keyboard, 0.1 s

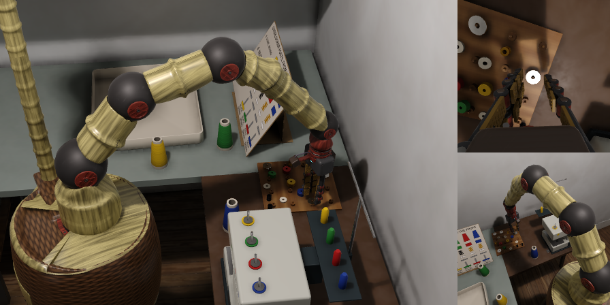R 263 1466 1373, -1 100 0, 40 0 -91, 36. Base. Camera 1521, 0 69 73, 100 0 0

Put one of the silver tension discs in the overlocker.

> f2
